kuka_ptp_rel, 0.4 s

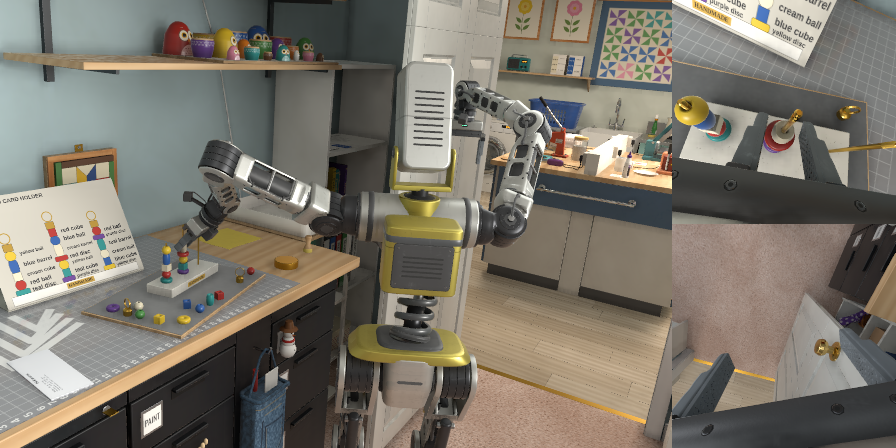R joints 144 20 -127 64 -41 102 -148, 471 -172 394, 0 0 -100, 0 100 0, 110. L joints 36 125 -66 121 52 -52 -79, 254 635 124, 23 63 -74, 94 -34 0, 34. Torso joints 423. Base. Camera -1425 215 719, 96 -1 -29, 1 -100 7

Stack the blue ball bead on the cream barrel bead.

R: PTP_REL {A1 0.02, A2 0.06, A3 -0.01, A4 0.08, A5 -0.01, A6 -0.03, A7 0.01}
L: PTP_REL {A1 0.70, A2 1.26, A3 0.91, A4 4.65, A5 0.14, A6 -5.21, A7 4.61}
